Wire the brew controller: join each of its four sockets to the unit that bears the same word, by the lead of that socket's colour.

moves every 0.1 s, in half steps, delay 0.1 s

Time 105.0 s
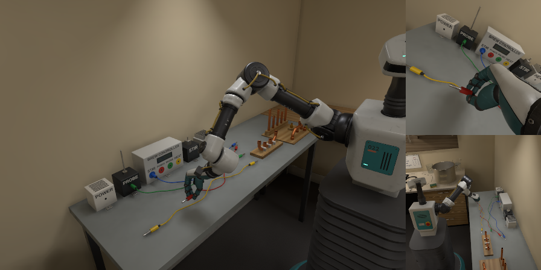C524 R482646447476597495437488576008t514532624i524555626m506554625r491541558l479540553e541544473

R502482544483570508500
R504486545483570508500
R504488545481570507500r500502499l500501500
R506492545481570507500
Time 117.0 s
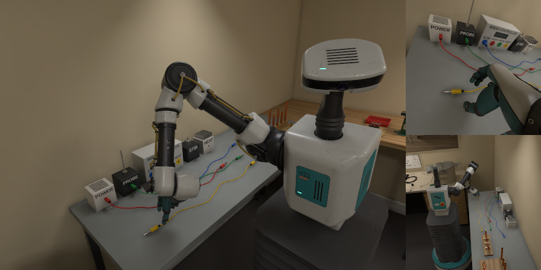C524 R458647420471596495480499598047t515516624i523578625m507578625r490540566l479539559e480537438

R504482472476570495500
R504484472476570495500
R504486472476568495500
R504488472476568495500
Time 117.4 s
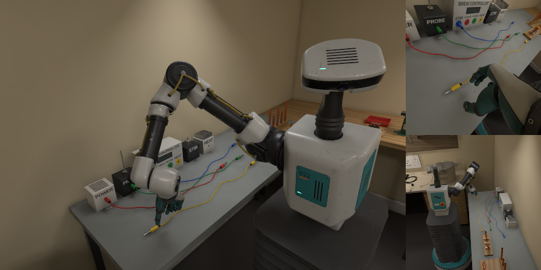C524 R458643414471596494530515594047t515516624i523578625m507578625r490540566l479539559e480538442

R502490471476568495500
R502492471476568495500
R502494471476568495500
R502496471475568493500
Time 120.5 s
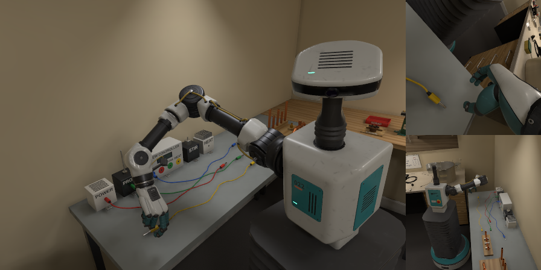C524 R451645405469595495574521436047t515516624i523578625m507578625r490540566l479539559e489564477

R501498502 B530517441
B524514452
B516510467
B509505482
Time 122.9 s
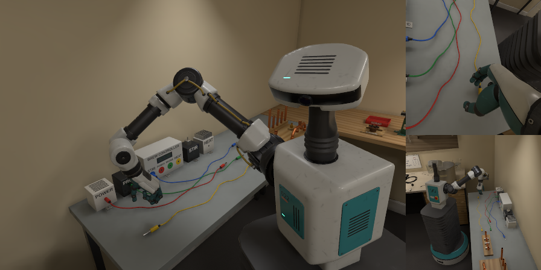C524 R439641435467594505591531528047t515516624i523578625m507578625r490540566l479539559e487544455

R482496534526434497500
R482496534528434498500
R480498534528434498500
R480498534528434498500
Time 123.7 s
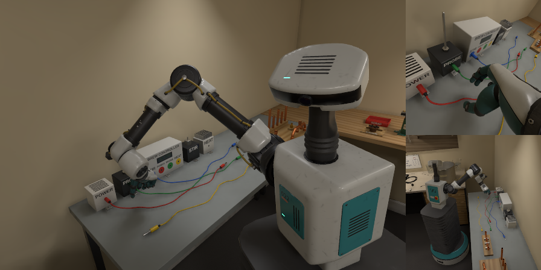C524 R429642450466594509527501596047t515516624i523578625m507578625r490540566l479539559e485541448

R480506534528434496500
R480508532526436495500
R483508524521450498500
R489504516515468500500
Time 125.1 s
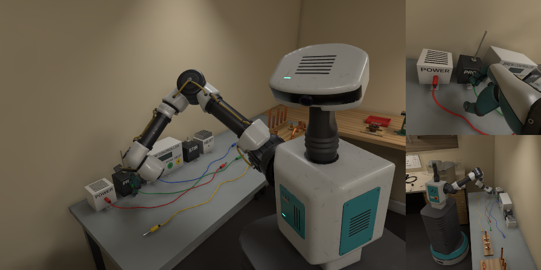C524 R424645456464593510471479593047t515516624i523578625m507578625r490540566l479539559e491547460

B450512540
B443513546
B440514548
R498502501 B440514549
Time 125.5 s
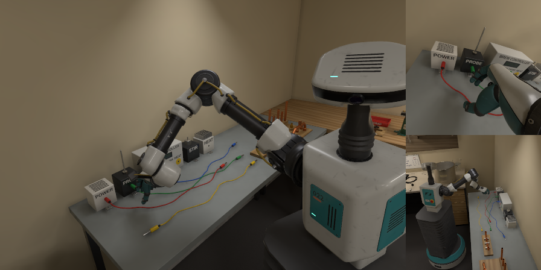C524 R437644442463593506461478590047t515516624i523578625m507578625r490540566l479539559e502547454

B444512545
B452511539
B462509531
B476506521
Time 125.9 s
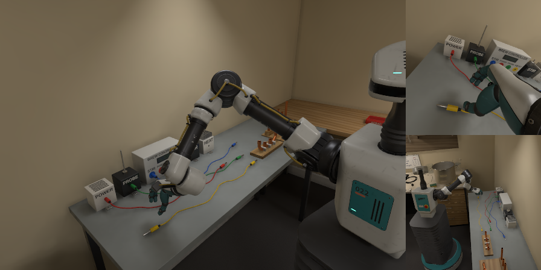C524 R453644427462593501449479584047t515516624i523578625m507578625r490540566l479539559e516547446

B489503510
hold
hold
hold
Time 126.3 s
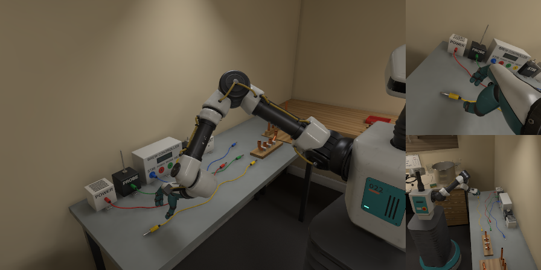C524 R458645423462593499446479581047t515516624i523578625m507578625r490540566l479539559e520547444

hold
hold
R489516501501498484500t500505500i500495500m500495500
R471542500499498466500
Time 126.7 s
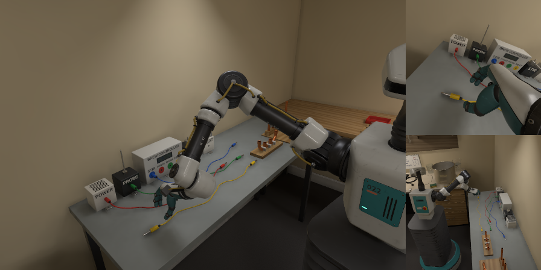C524 R458645423462593500446479581047t515516624i523578625m507578625r490540566l479539559e520547445

R463562498500498458500t500505500m500495500
R468568497499496460500t500504500i500496500m500495500
R480554498498496472500t500504500i500496500m500495500
R494534500498498487500t500504500i500496500m500495500
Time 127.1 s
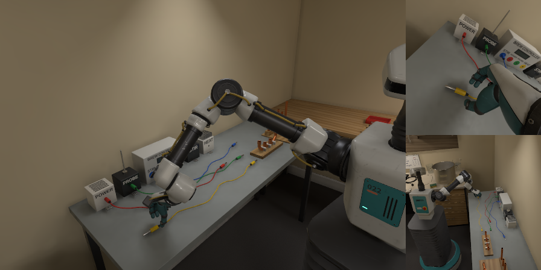C524 R452657423488599499441493581036t515521624i523573625m507572625r490540566l479539559e514552437

R502512501499500496500t500504500i500496500m500495500
R504500499t500504500i500496500m500495500
Rt500504500i500496500m500495500
Rt500504500i500496500m500495500
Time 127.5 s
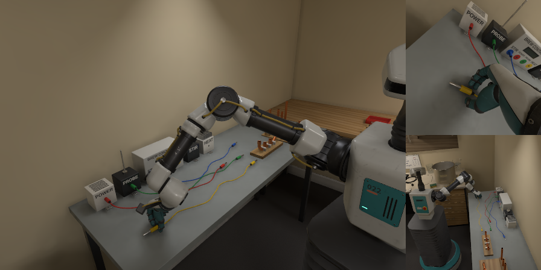C524 R451662423494600498440498580026t515526624i523567625m507565625r490540566l479539559e512555435

Rt500504500i500496500m500495500
Rt500504500i500496500m500495500
Rt500504500i500496500m500495500
Rt500505500i500496500m500495500
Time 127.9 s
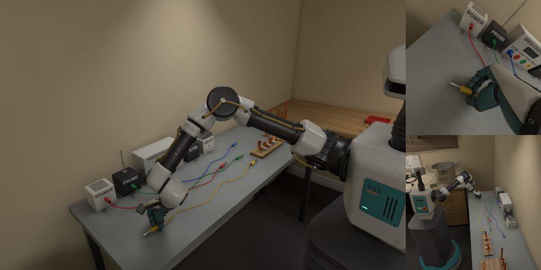C524 R451662423494600498440498580015t515530624i523562625m507559625r490540566l479539559e512555434

Rt500505500i500496500m500495500
Rt499500500i500496500m500499500
Rt500505499i500498500m500497499
Rt501512496i499495498m499494497r500500498l500500499
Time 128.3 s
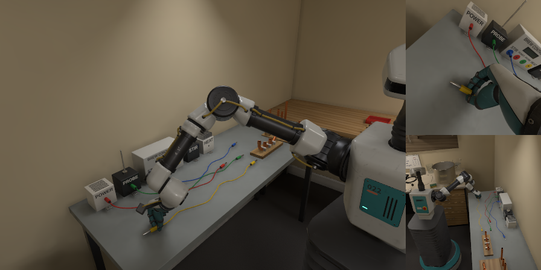C524 R451662423494600498440498580010t515532625i524559626m507555626r490540566l479539559e512555435

Rt501518494i499493497m499491496r500500497l500500497
Rt501518494i499492497m499491496l501500497
Rr500500497
R504484499499500502500r500500497l501501498
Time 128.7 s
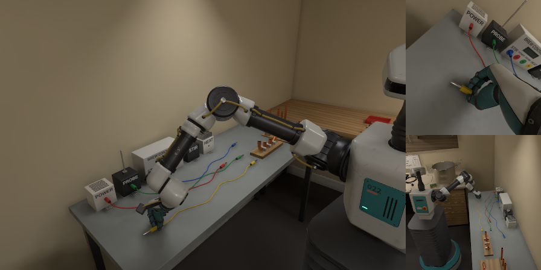C524 R451662423494600498440498580007t515534624i524558625m506555626r490540563l479539557e512555435

R508462500500502506500l500500498
R523436500499510516500r500500497l500500498
R542422500499522531500l500500498
R561428499496536536500r500501497l500501498
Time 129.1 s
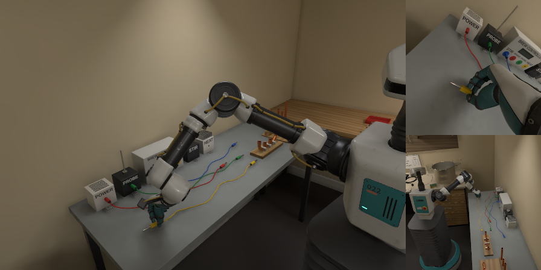C524 R452655423489599498443495582007t515534624i524558625m506555626r490540560l479539555e515551438

R575446501492546533500
R570470502489544524500
R551490502490534512500r500501499l500501498
R530500503494522505500
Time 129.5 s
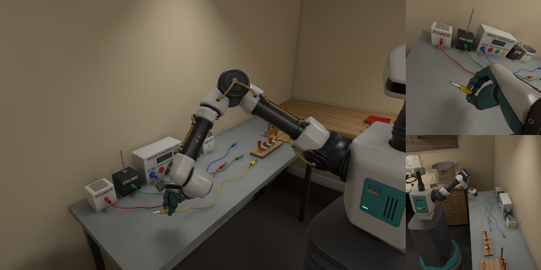C524 R464644423467594500469489594007t515534624i524558625m506555626r490541558l479540553e520545442

R514502502
Rr499501499
R504496499501500498500
hold
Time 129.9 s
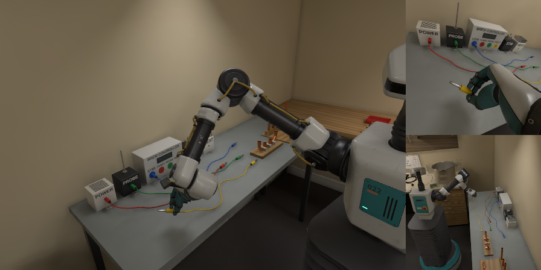C524 R468645423465594501478491597007t515534624i524558625m506555626r490542557l478541551e520544441

R502496501
B501500499
B504500494
B509500484
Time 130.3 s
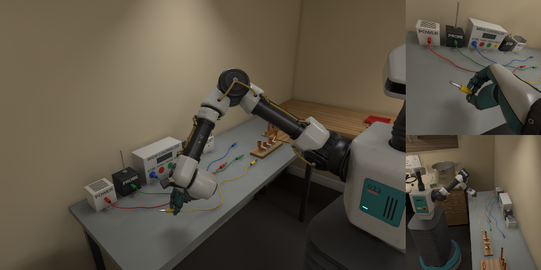C524 R468645424465594501479491597007t515534624i524558625m506555626r490542556l478541551e520544441

B516500471
B523499459
B528499449
B533498440
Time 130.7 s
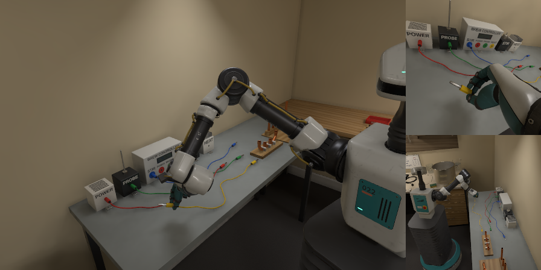C524 R467645432466594504486491599007t515534624i524558625m506555626r490542556l478541551e519544445

B538498433
B541498427
B542498423
B543497421
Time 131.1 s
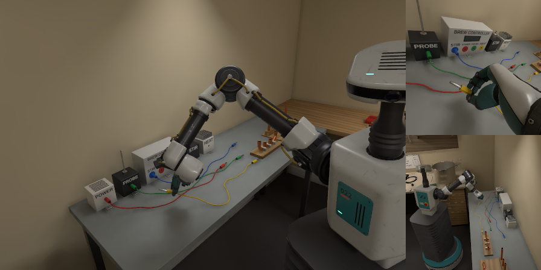C524 R465645453467594510505491599007t515534624i524558625m506555626r490542556l478541551e520544456

B544497421
B542497424
B540498427
B537498432
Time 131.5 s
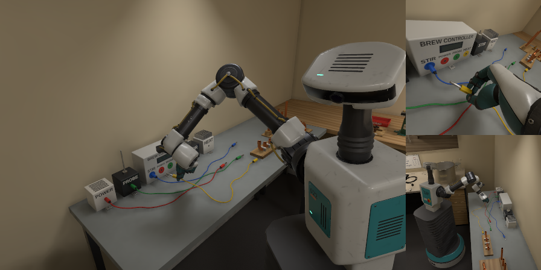C524 R469645478470594517528491596007t515534624i524558625m506555626r490542556l478541551e523545469

B533499441
B528499450
B522499460
B515499471
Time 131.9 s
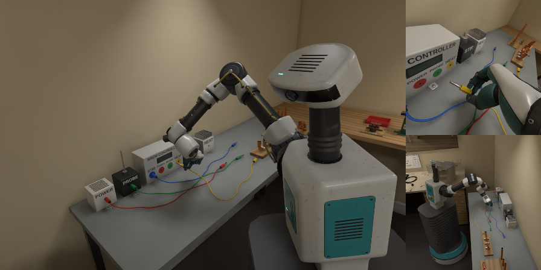C524 R476645497474594522545491589007t515534624i524558625m506555626r490542556l478541551e528545478

B509500483
hold
hold
hold
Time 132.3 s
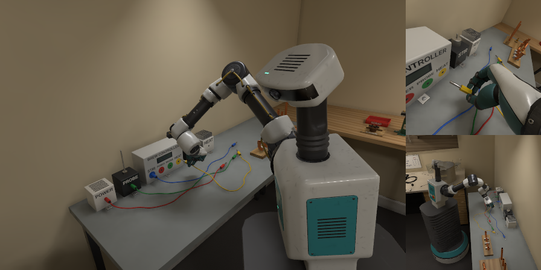C524 R479645503475594524550491586007t515534624i524558625m506555626r490542556l478541551e530544481

hold
hold
hold
hold
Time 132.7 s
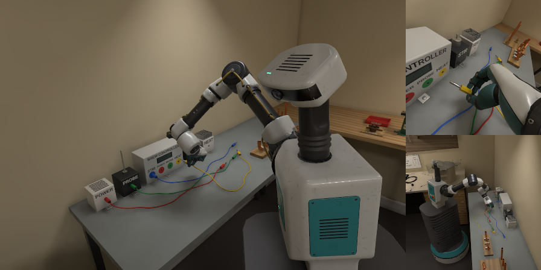C524 R479645502475594524550491586007t515534624i524558625m506555626r490542556l478541551e529544480

hold
hold
hold
hold
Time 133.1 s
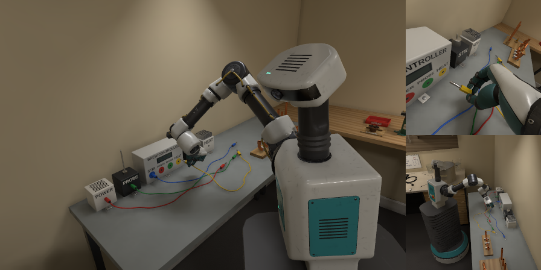C524 R479645502475594524550491586007t515534624i524558625m506555626r490542556l478541551e529544480

hold
hold
hold
hold
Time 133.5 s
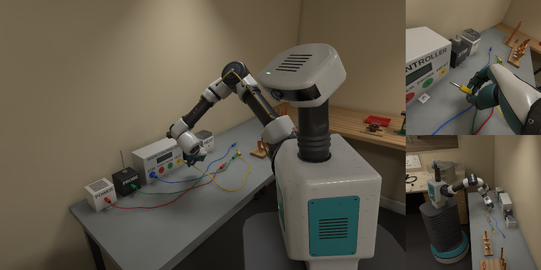C524 R479645502475594524550491586007t515534624i524558625m506555626r490542556l478541551e529544480

hold
hold
hold
hold
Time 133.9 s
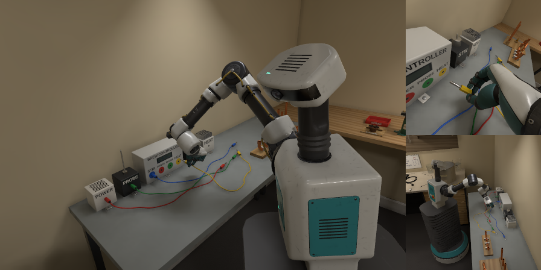C524 R479645502475594524550491586007t515534624i524558625m506555626r490542556l478541551e529544480

hold
hold
hold
R502496499498500501500
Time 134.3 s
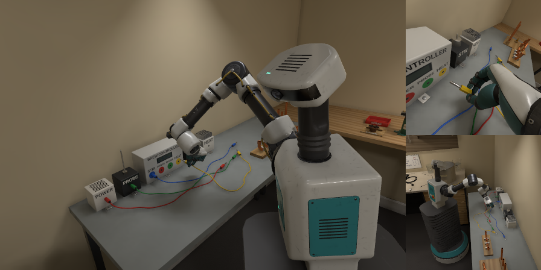C524 R479645502475594524550491586007t515534624i524558625m506555626r490542556l478541551e529544480

R503496505487506501500
R504498514472512502500
R503502524458518502500
R504510530449522502500
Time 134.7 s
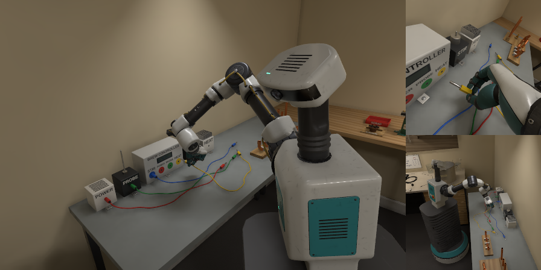C524 R479645503475596516553499585007t515534624i524558625m506555626r490542556l478541551e535547484

R500524537446526499500
R490536541449524498500
R481534536467514499500
R477522531485506500500
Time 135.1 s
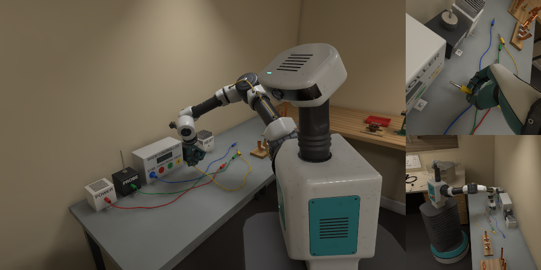C524 R479650510476596485567528569007t515534624i524558625m506555626r490542556l478541551e542559492

R479506521
R483498516
R486496513
R488496511
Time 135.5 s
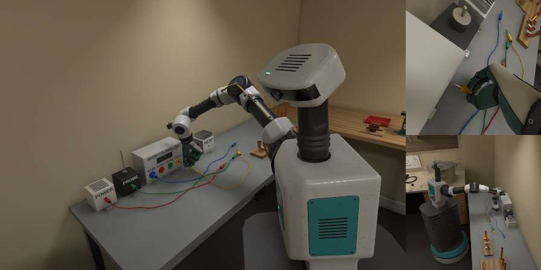C524 R474654515476595479569532565007t515534624i524558625m506555626r490542556l478541551e535559490

R491496510
R494496507
hold
hold
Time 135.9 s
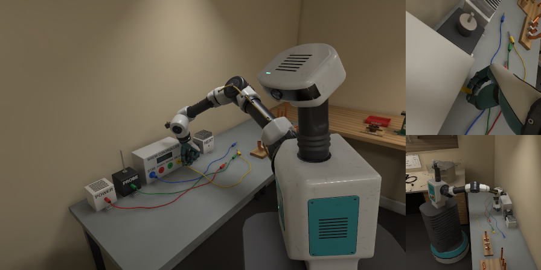C524 R472654518475595479569532565007t515534624i524558625m506555626r490542556l478541551e532560489

hold
hold
R492496506498500499500t502520493i498491497m499490495r500501500
R483496514t503526490i497489496m499487493
R480496519i497488495
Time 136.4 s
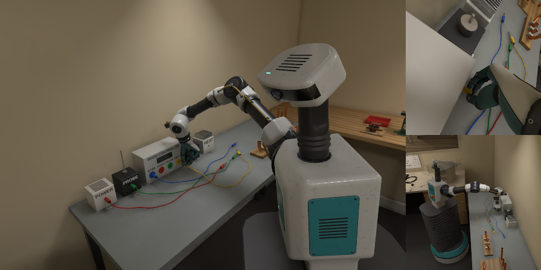C524 R471654518476595479569532565007t515534624i524558625m506555626r490542556l478541551e531560489

R482496520t503526489
R480494519t504527489m498486493
R478494519
R480496517
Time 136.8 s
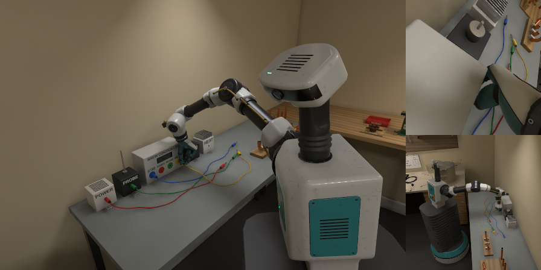C524 R468654521476595478569532565006t513535624i523557625m507555626r490543556l478541551e526561487

R483494514
R485494515
R486496513
R494496505503502503500
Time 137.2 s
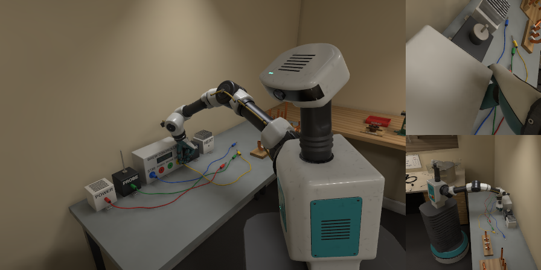C524 R467654523477595477569532565006t511534624i523557625m506555626r490543556l478541551e523563486

R501496498
R506496493
R507496490
R507496492
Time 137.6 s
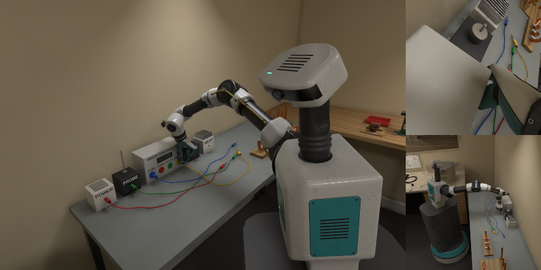C524 R467654522476595478569532565006t512534624i523557625m507555626r490543556l478541551e525561487

hold
hold
R506494495t504523491i498491497m499489494l500500501
Rt503507497i500502500m499503498r500500503l500500503
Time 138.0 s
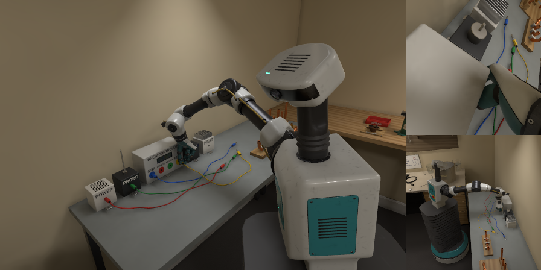C524 R467654522476595479569532565007t513534624i523557625m507555626r490543556l478541551e526561487

R507492496t502488500i501515501m500518500r500497505l501498507
R509488496t501481500i501519500r500498505l501498505
R516474496506506500500t500479500i500517500m500519500r500499503
R523458494513514499500t500489500r500500502l500500502
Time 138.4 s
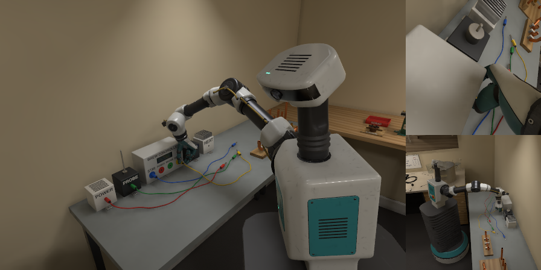C524 R468652522476595479569532565035t515522624i524573626m507571626r490541562l479539557e527560488

R531448488521530498500i500502500m499505500r500500502
R540450483528546496500r500500502l500500502
R545460480526558497500t500501500r500500502
R547472480519562499500r500500502
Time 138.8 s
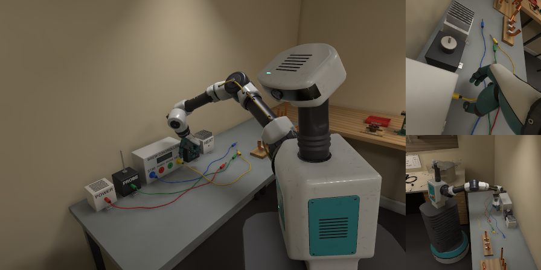C524 R475644520475597500584522550048t515515624i524578625m506578625r490541564l478539559e532555488

R552484480512566503500l501500501
R554490480508566507500
R554494478504566509500
R554498478501566511500
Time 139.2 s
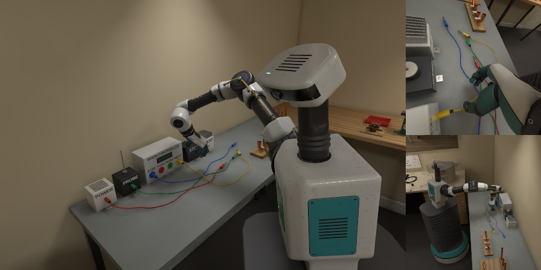C524 R485641517476595520597522510047t515516624i524577625m506578626r490541566l479539560e538555489

R555508476499566512500
R552514478497562512500
R539516480497548510500
R525512484498530508500
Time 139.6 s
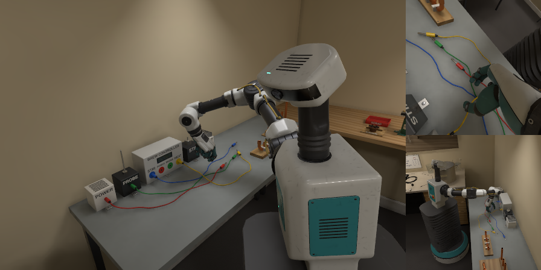C524 R495643513479594528590530467047t515516624i524577625m506578626r490541566l479539560e551565496

R513506491499514504500
R506500495
hold
R501496498500500500500
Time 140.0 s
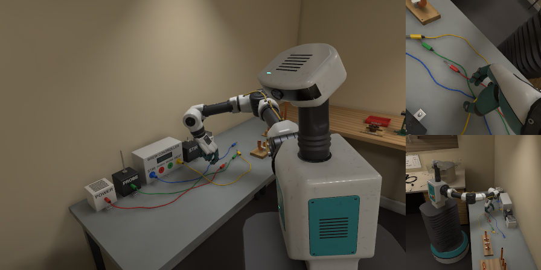C524 R497645512480593529585532458047t515516624i524577625m506578626r490541566l479539560e557574498

hold
R502496499
hold
hold
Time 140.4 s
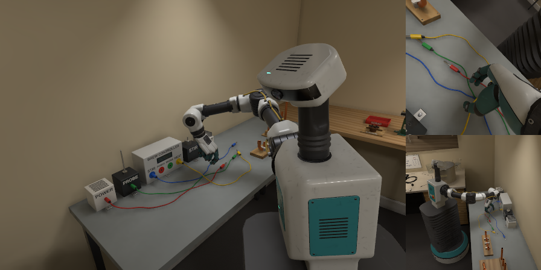C524 R497645512480593529585531458047t515516624i524577625m506578626r490541566l479539560e557574498

B500500495
B500500481
B500500463
B499501452
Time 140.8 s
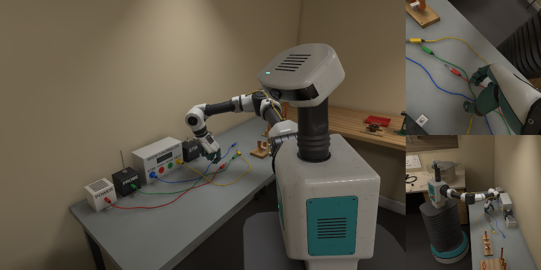C524 R502645515481593530584531455047t515516624i524577625m506578626r490541566l479539560e560574499

B499501454
B500500466
hold
hold
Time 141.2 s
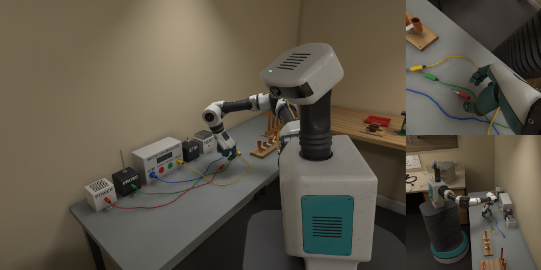C524 R520644521484593532578532446047t515516624i524577625m506578626r490541566l479539560e577574498

hold
hold
hold
R503498497498500499500t500501500i500499500m500498500
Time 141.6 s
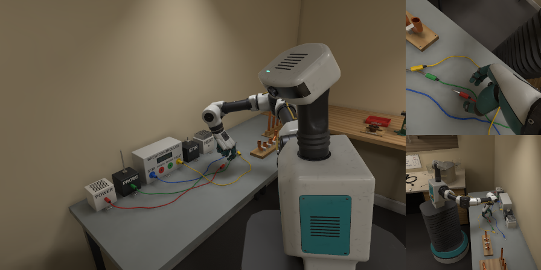C524 R519645521485593532578531446047t515516624i524577625m506578626r490541566l479539560e577574498

R499508498491502495500t500505500i500495500m500495500
R492518500484504489500m500495500
R485526500479504486500t500504500i500495500m500495500
R484534499477504485500t500504500i500495500m500495500
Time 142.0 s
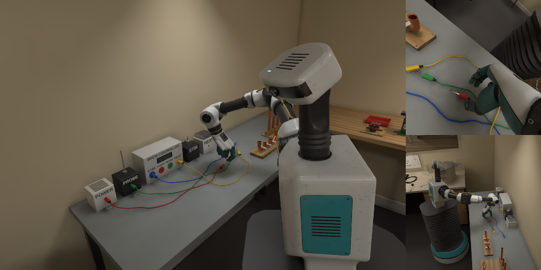C524 R519648521490596525578523442038t515520624i524573625m506573625r490541566l479539560e571568497

R485546500473504484500i500495500m500495500
R485554500473504484500t500504500i500495500m500495500
R488550499479504488500t500504500i500495500m500495500
R495536496488502492500t500504500i500495500m500495500
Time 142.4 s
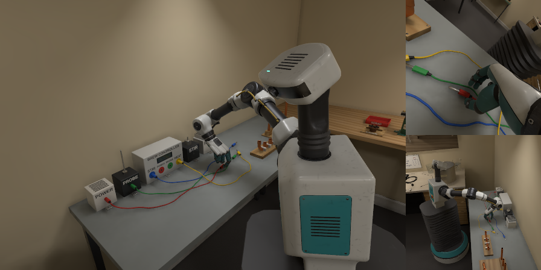C524 R515658521502600507578503438028t515524624i524567625m506567626r490541566l479539560e549567495

R501518496495500496500t500504500i500495500m500495500
Rt500504500i500494500m500494500
Rt499504500i500494500
Rt499504500i500494500m500494500
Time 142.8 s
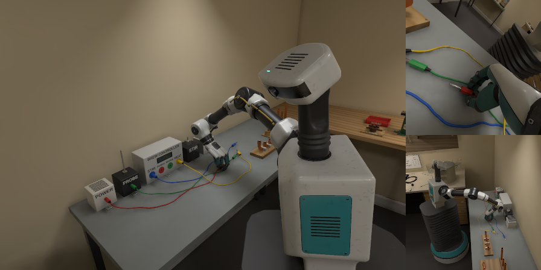C524 R515662520505600503578498438018t516528624i524560626m506562626r490541566l479539560e542571494

Rt500504500i500494500m500494499
Rt500505500i500494500m500499499
Rt501505499i499496499m500496498
Rt501512497i498493497m500493498r500500498l500500498
